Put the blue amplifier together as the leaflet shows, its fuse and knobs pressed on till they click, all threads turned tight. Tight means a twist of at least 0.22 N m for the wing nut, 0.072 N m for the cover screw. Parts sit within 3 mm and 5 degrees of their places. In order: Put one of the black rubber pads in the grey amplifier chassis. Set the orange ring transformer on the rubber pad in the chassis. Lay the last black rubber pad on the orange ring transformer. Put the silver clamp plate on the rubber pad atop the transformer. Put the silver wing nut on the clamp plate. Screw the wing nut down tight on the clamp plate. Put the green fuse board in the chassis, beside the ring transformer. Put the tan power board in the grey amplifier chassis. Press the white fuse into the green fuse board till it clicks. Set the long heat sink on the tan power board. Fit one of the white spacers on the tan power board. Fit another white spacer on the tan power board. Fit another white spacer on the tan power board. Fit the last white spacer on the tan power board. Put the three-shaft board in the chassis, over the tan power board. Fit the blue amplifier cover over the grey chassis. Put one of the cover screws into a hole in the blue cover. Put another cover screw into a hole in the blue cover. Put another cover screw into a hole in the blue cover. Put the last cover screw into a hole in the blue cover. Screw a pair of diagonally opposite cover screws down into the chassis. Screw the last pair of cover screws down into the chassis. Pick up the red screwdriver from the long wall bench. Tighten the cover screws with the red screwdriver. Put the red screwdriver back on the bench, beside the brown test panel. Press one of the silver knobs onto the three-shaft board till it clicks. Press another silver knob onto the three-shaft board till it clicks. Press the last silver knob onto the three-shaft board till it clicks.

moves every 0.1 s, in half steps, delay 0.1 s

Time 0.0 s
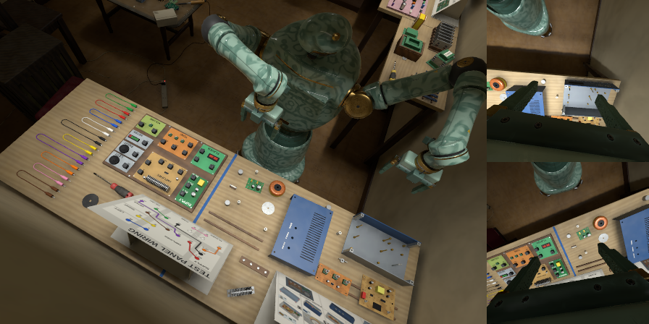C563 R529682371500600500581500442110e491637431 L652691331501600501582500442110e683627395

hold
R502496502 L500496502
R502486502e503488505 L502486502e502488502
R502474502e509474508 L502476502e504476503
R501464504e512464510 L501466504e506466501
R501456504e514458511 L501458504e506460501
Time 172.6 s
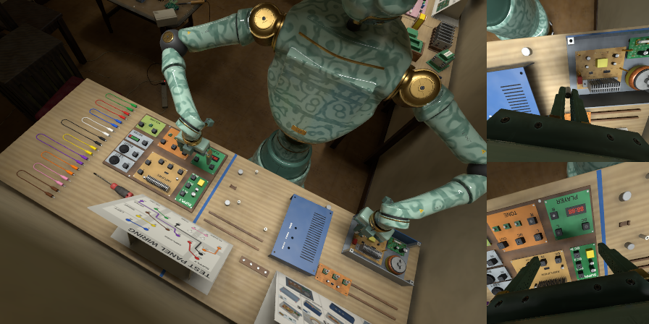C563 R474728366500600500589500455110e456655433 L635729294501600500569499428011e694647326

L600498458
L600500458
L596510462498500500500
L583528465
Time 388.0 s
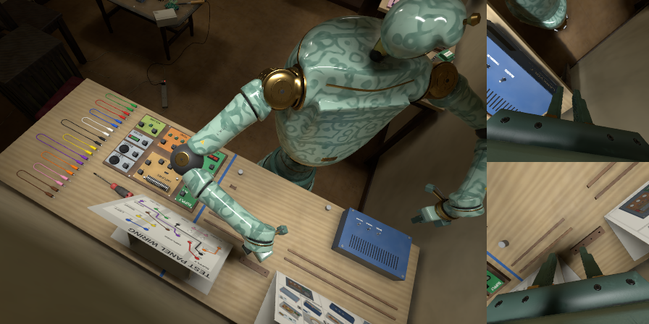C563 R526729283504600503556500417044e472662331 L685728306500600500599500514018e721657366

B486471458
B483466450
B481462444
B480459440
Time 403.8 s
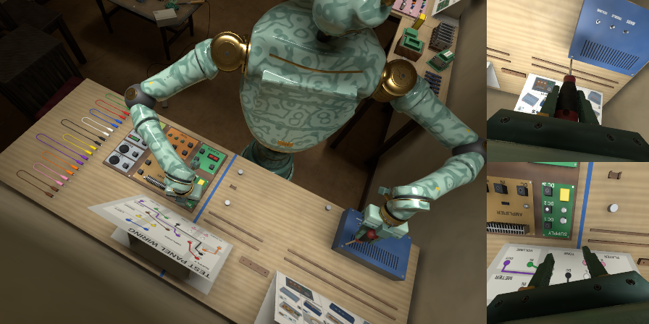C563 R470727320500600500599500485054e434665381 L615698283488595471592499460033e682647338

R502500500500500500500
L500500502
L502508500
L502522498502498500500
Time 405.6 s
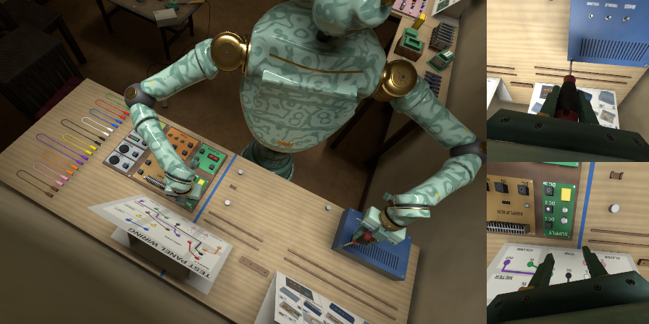C563 R470727320500600500599500485054e434665381 L615703283481595477577500436033e683649339

L499506504500538500500
L500506502502538500500
L500506502502536500500
L499506504500536500500
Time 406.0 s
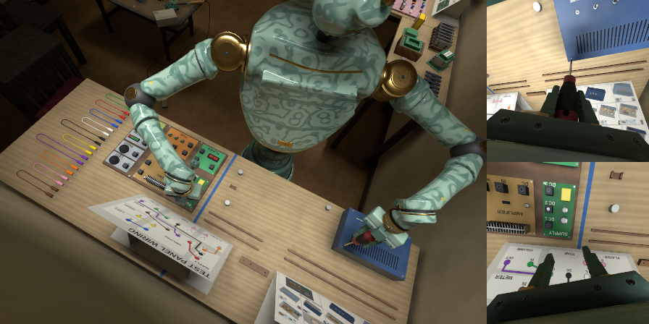C563 R470727320500600500599500485054e434665381 L614703283475596484557500418033e683649339

L499504504500538500500
L500504502500536500500
L500504502502522500500
hold
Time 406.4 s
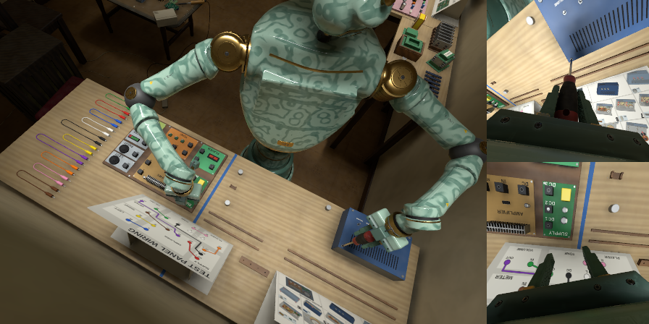C563 R470727320500600500599500485054e434665381 L614703283472595490535500406033e682650339

L500504502500504498500
hold
L500504502
L500504502500504500500
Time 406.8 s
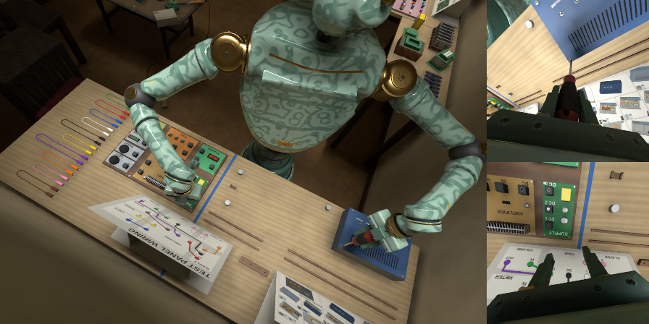C563 R470727320500600500599500485054e434665381 L614703284472596491533500406033e682650339

L500506502500514500500
L500506502502526500500
L500506502502534500500
L499506504500534500500
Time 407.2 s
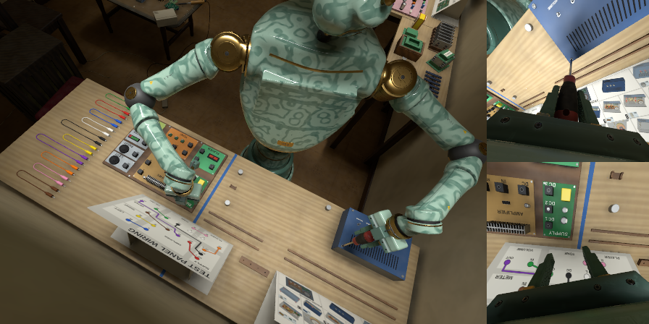C563 R470727320500600500599500485054e434665381 L614703284471596494521501402033e681650338

L499506504500522500500
hold
hold
L500502500500494500500
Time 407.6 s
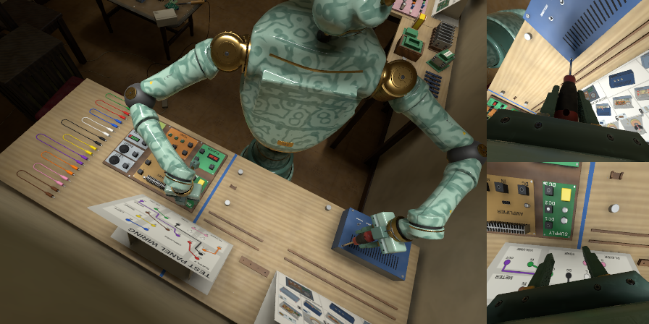C563 R470727320500600500599500485054e434665381 L614703284471596498510501400033e681650337

L500498500500488500500
L500490500500490500500
L500480502
L501468504
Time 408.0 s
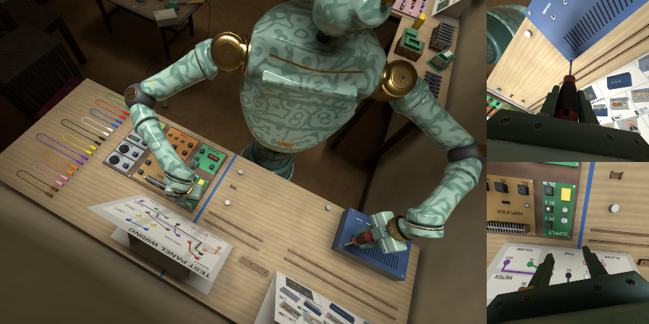C563 R470727320500600500599500485054e434665381 L614702284471596496516500401033e681649337

L504458511500502500500
L517458533500506500500
L529464558500510500500
L538476575500510500500
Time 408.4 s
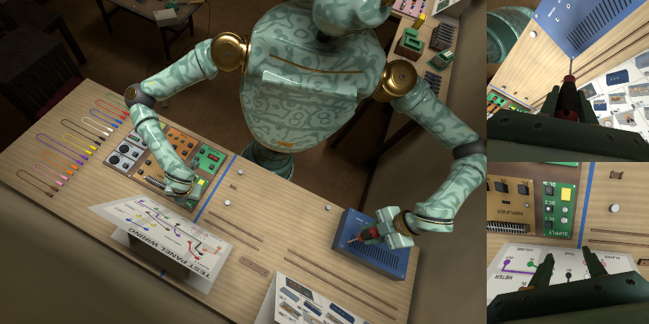C563 R470727319500600500599500485054e434665381 L616694288471596496513500401033e686644342

L540490584502510500500
L540500588502512498500
L540504586502512498500
L538510575502510500500
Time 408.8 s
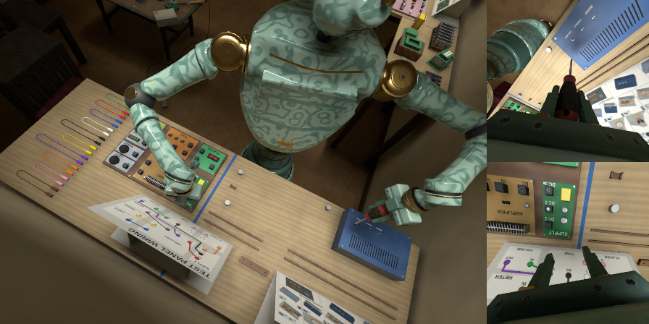C563 R470727320500600500599500485054e434665381 L625692306471596499505500400033e695637358

L532520564502508500500
L521528544500506500500
L510528522500506500500
L505518509
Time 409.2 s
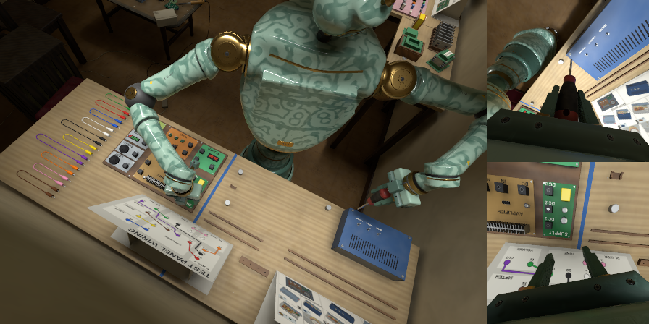C563 R470727320500600500599500485054e434665381 L630697318471596500500500400033e698632367

hold
hold
hold
L500512500
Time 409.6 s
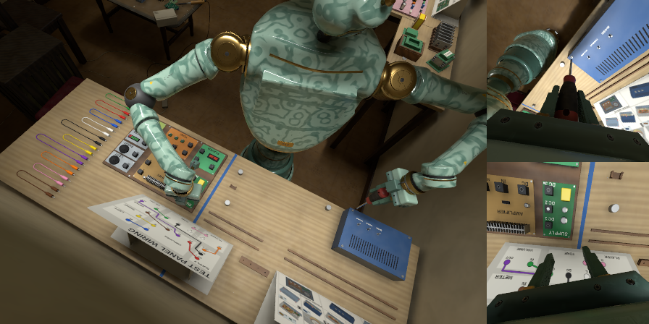C563 R470727320500600500599500485054e434665381 L631698318471596501499501400033e698631367

L500524500
L500522500
L500514502
L500508502
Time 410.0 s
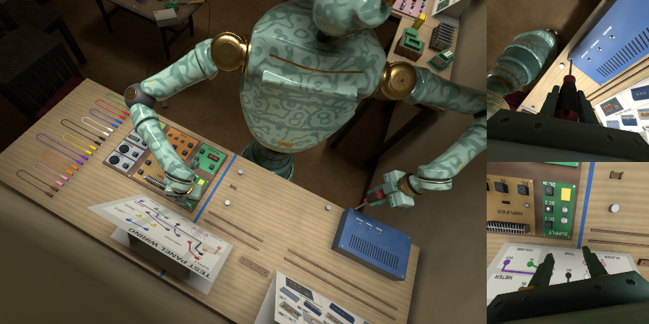C563 R470727320500600500599500485054e434665381 L631703318471596501499501400033e698633366

L502506500
L502508500
hold
hold
L500506502500514500500
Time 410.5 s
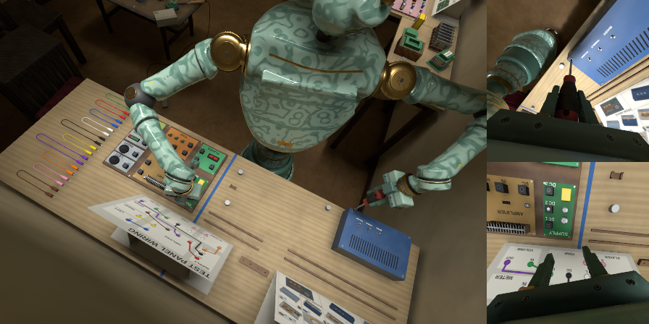C563 R470727320500600500599500485054e434665381 L631703318470595501499501400033e698633367

L500506502500530500500
L500506502500536500500
L502506502500538500500
L501506504500538500500
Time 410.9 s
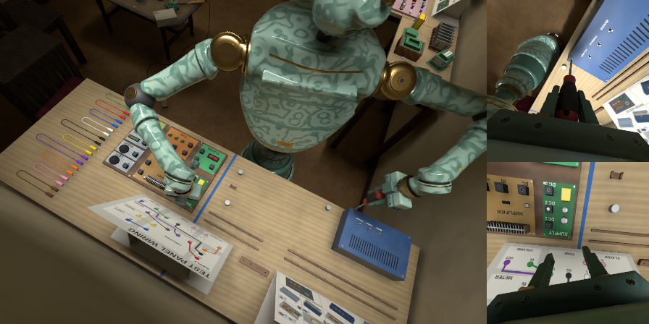C563 R470727320500600500599500485054e434665381 L631703319471595507478501402033e697635364

L501506504500538500500
L500506502500538500500
L500506502500538500500
L502506502500538500500
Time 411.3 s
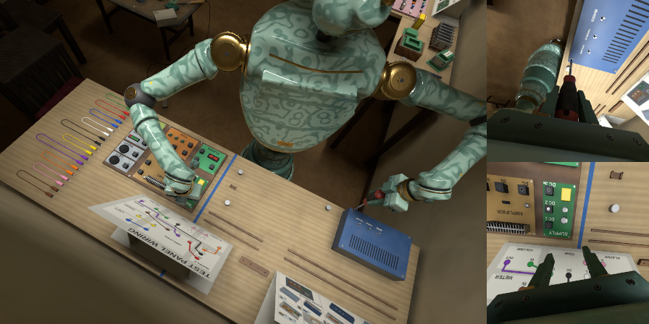C563 R470727320500600500599500485054e434665381 L631703319474595515452501412033e696638360

L501506504500538500500
L501506504500538500500
L502506502500534500500
L502506502500522500500
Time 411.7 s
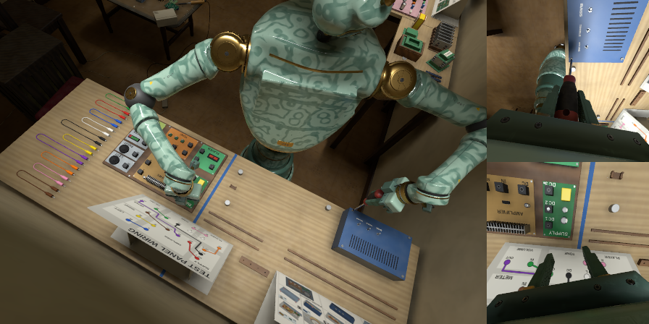C563 R470727320500600500599500485054e434665381 L631703319480595522430501429033e694640356

hold
hold
hold
L500506502500514500500
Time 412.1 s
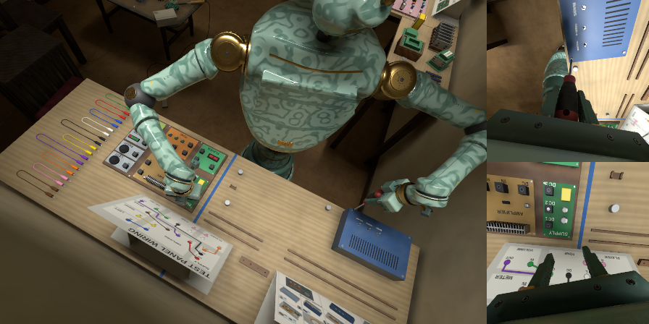C563 R470727320500600500599500485054e434665381 L631703319481595523425501433033e694641356

L502506502500528500500
L502506502500534500500e491506482
L502504502500534500500
L502504502500534500500
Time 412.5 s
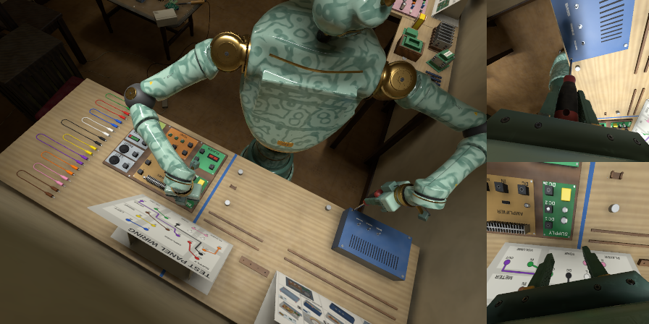C563 R470727320500600500599500485054e434665381 L631703320486595526414501449033e692642353

L502504502500534500500
L502504502500534502500
L502504502500536502500
L502504502500536500500
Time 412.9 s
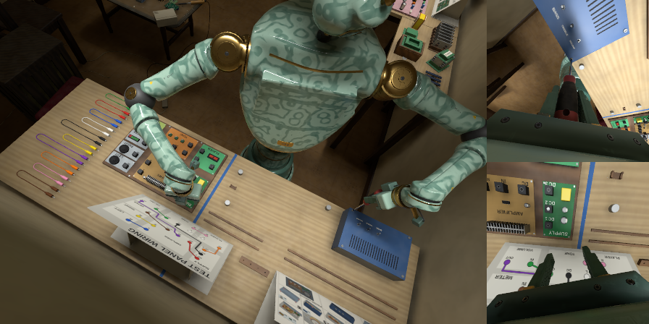C563 R470727320500600500599500485054e434665381 L632703320493595529404501471033e691644350

L502504502500534500500
L502504502500522502500
L502504502500510502500
hold
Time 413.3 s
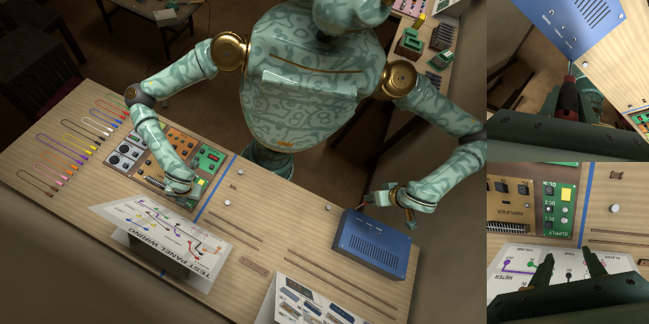C563 R470727320500600500599500485054e434665381 L632703320498595530401501489033e690645348

hold
L498502500502494500500
L498498500500488500500
L500490502500490500500
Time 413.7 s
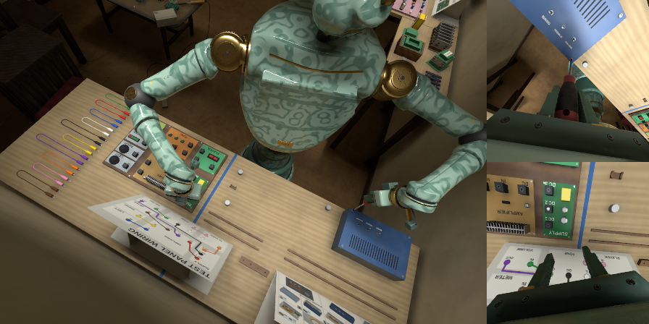C563 R470727320500600500599500485054e434665381 L632703320497595530401502486033e690644349

L500480502500494502500
L500468500500484502500
L503462496500466500500
L512464492500446500500
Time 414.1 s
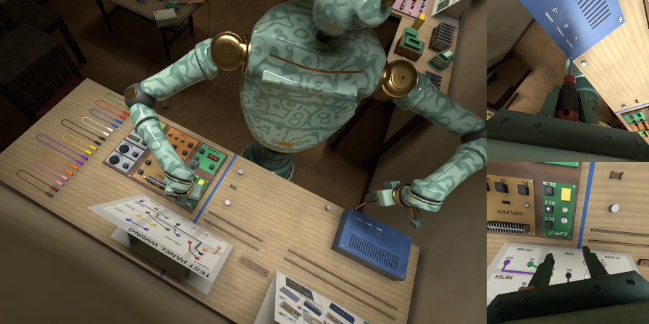C563 R470727320500600500599500485054e434665381 L632698320493595529403501475033e691641351

L518472487500430500500
L525480484500424500500
L530486481500424500500
L532492479500424500500
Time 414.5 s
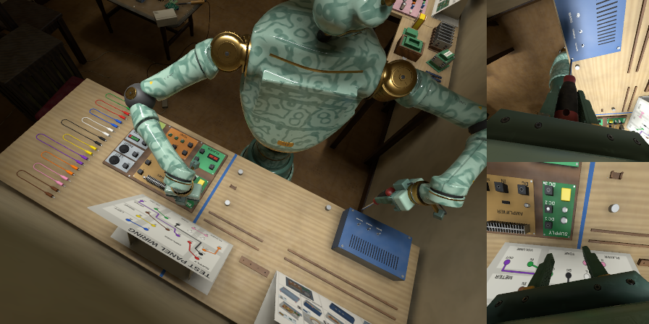C563 R470727320500600500599500485054e434665381 L636693317480595522428501431033e696635360

L534494477500424500500
L534496477500424500500
L534498477498424500500
L536498478498424500500
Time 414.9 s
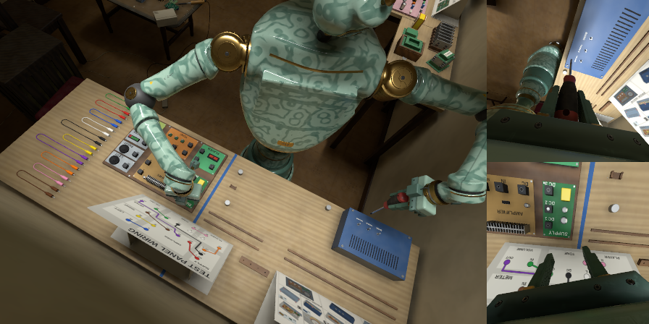C563 R470727320500600500599500485054e434665381 L643692312471595508477501403033e698630369

L536498478500424500500
L536498478500424500500
L538498478500424500500
L540498478500424500500e502488525
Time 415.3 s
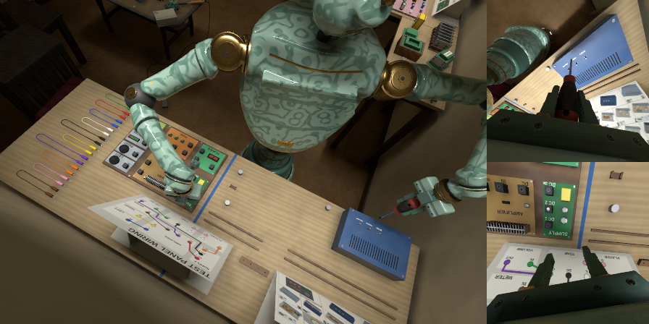C563 R470727320500600500599500485054e434665381 L651692307472596491534501406033e699625376

L540498478500424498500e503494521
L540498478498424500500
L542500481498422500500
L540500480500422500500
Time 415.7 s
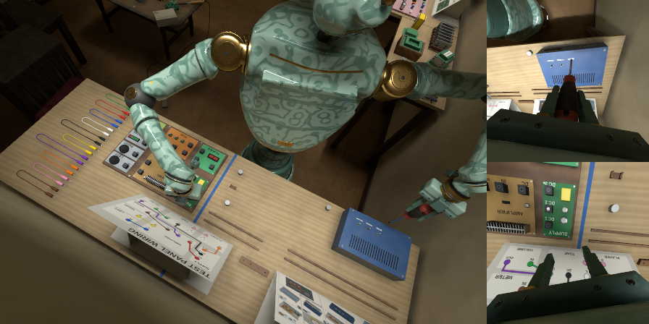C563 R470727320500600500599500485054e434665381 L660692302482596477579500439033e699623379

L540498480500424500500
L542498483500424500500
L542498483500422500500
L541500485500422500500
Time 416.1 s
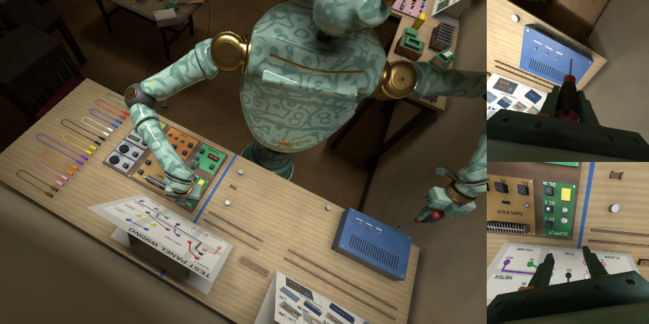C563 R470727320500600500599500485054e434665381 L669692298498596471600500492033e699623378

L541502485500424500500
L543502485500424500500
L541506487500422500500
L539510488500422500500
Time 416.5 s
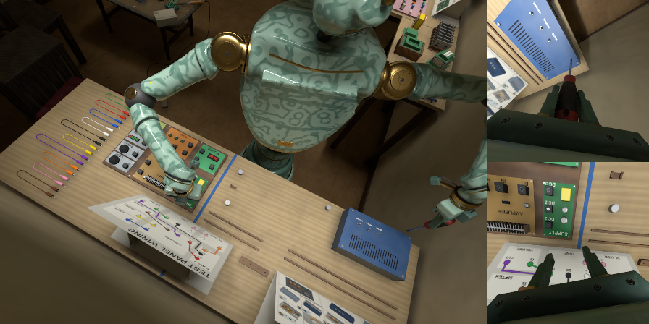C563 R470727320500600500599500485054e434665381 L678693294514596474588500548033e699626372

L534516490500424500500
L527522495500428500500
L519526497500434500500
L508518499500460500500
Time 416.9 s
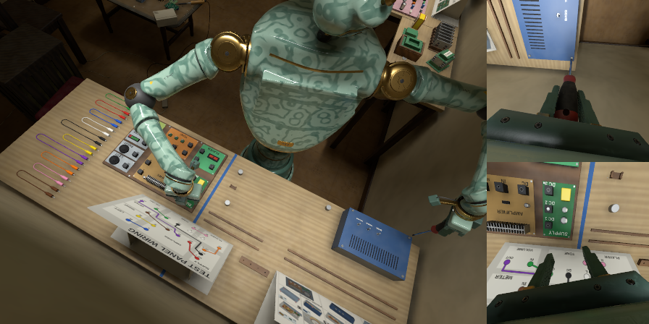C563 R470727320500600500599500485054e434665381 L685697292526596486550499587033e697632365

hold
hold
L500498502
L500500500
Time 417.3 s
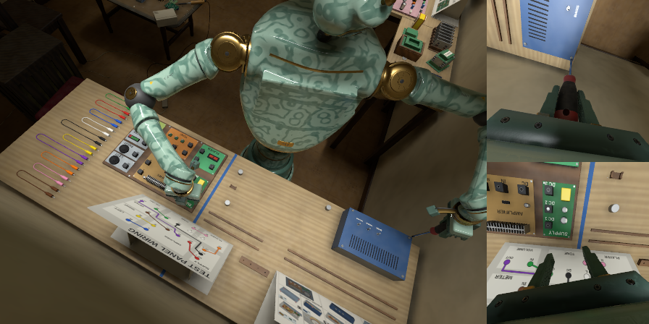C563 R470727320500600500599500485054e434665381 L685698292527596489540499592033e697633365

L500512500498500498500
L500522500497498495500
L502520500
L500512500
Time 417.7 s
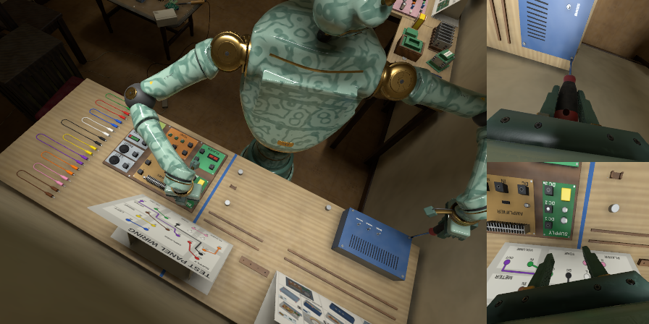C563 R470727320500600500599500485054e434665381 L686702292529595488539500592033e697634364

L500508502
L500506502
L500506500
hold
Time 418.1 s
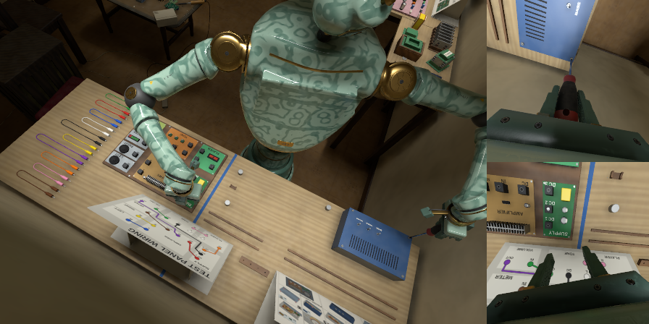C563 R470727320500600500599500485054e434665381 L686703292529595488539500592033e697635364

hold
L500504500500516502500
L500504500500532502500
R500498500 L498506500500538500500
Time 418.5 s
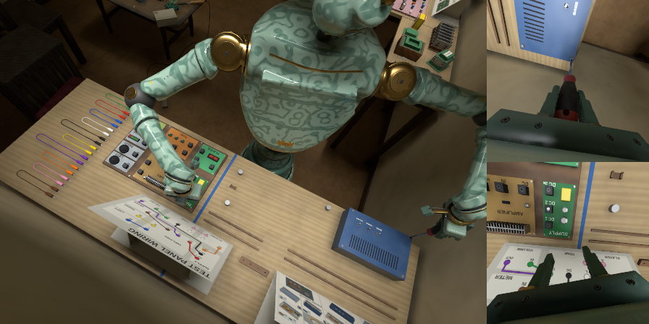C563 R470727320500600500599500485054e434665381 L686703292527595484549500587033e697633366

L498506498500538500500
L498504498502538500500
L500504498500538500500
L500504500500538502500
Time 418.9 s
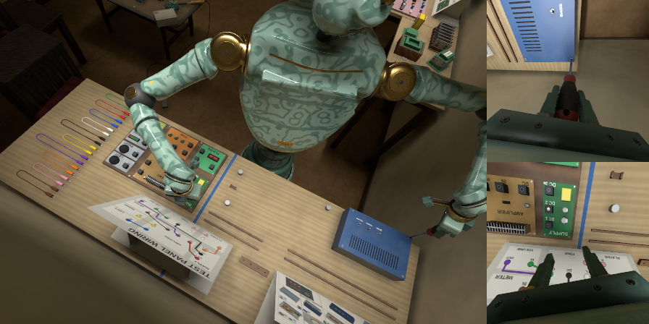C563 R470727320500600500599500485054e434665381 L685703292522595478571500570033e698630369

L498504500500538500500
L498504500500538500500
L498504500502538500500
L498504500502538500500
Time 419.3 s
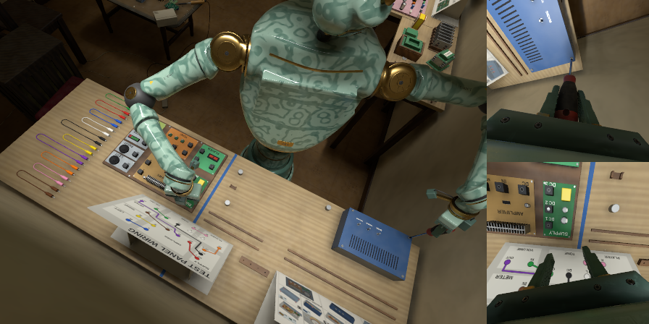C563 R470727320500600500599500485054e434665381 L685703292515595472588500548033e699627372

L498504500500536500500e503502509
L500504500500522500500
L500504500
hold
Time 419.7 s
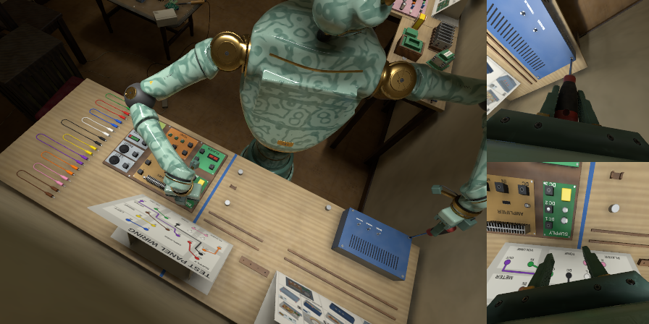C563 R470727320500600500599500485054e434665381 L685703291510595470595500533033e699627373

hold
L500504500500514500500
L500504500502528500500
L500506500502534500500
L500506502500534500500
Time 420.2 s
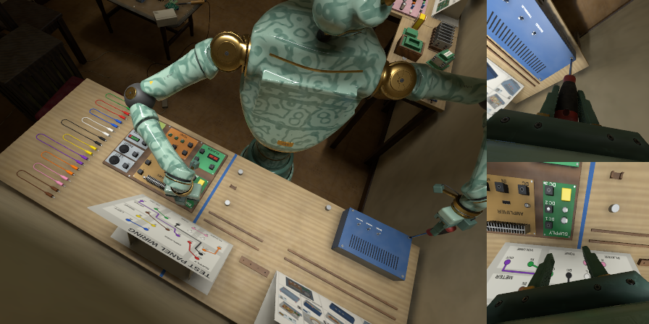C563 R470727320500600500599500485054e434665381 L685703291506595470598500520033e699626374

L498504502500534500500
L498506500502534498500
L500506500502534498500
L500504502500534500500
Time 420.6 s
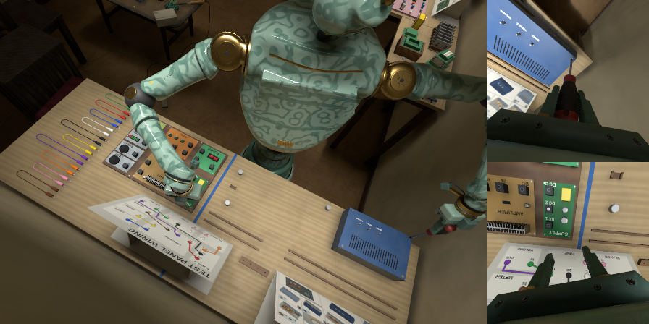C563 R470727320500600500599500485054e434665381 L684703291498595469600500495033e699625375

L500504502500534500500
L500504502500532500500
L500502500500520498500
hold
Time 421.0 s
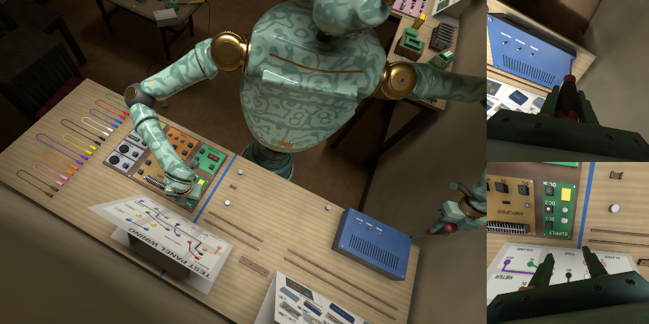C563 R470727320500600500599500485054e434665381 L684703292490595470596501472033e699625375

hold
hold
L500504502500514500500
L500504502500528500500
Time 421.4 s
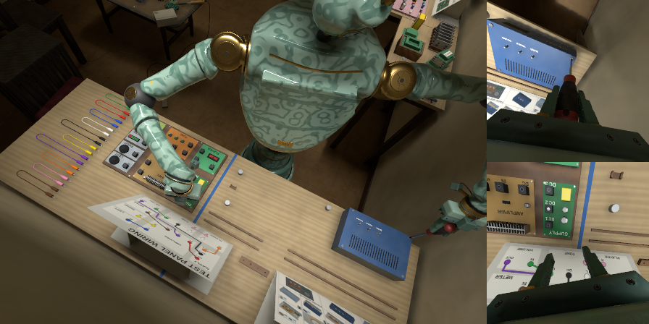C563 R470727320500600500599500485054e434665381 L684703291490595471595501469033e699626375

L500504502500532498500
L500504502500530498500
L500504502500520498500
hold
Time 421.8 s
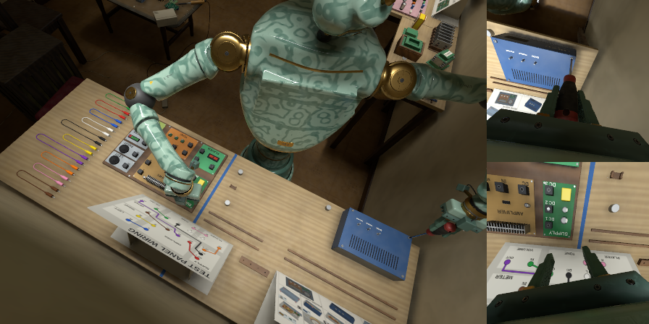C563 R470727320500600500599500485054e434665381 L684703292484595473587501450033e699626374

L500504500502504498500
hold
hold
L502504502500516500500
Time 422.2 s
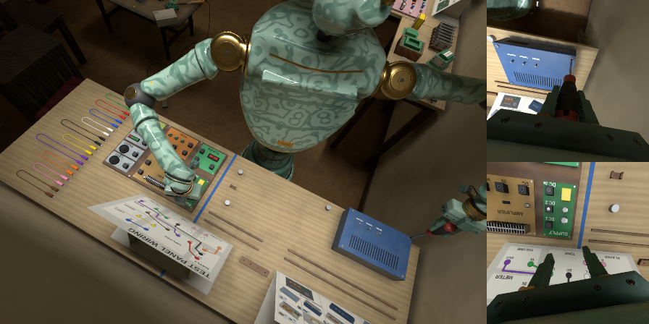C563 R470727320500600500599500485054e434665381 L684703292483595474586501449033e699626374

L500504502500528500500
L500506502500534498500
L500504502500532498500
L500504502500522498500
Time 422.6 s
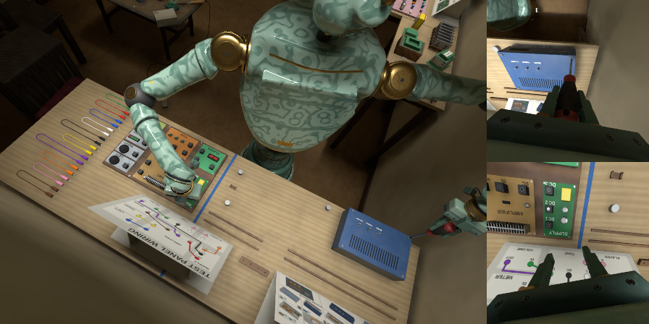C563 R470727320500600500599500485054e434665381 L683703292479595477575501434033e699628372

hold
hold
L502502502500494498500
L502498500500488498500
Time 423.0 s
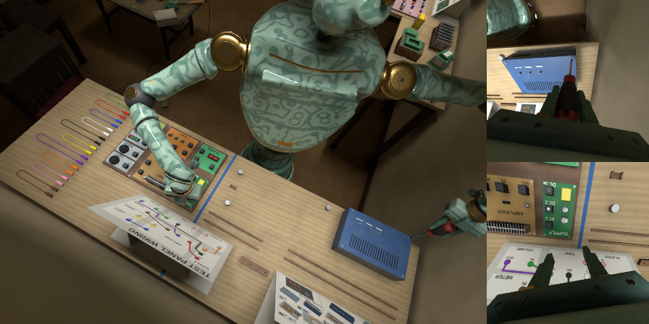C563 R470727320500600500599500485054e434665381 L683703292478595479572501430033e699628372

L502490500500490500500
L502480500500494500500
L500464498500486500500
L495456491500472500500
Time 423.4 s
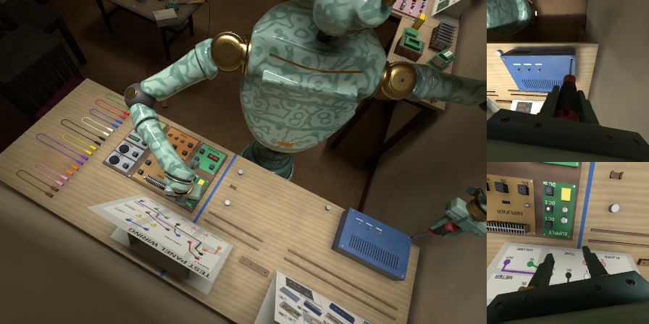C563 R470727320499600500599501485054e434665381 L684701292480595477577501436033e699626374

L490460476500454500500
L484468461500438500500
L480480452500430500500
L478490450500428500500
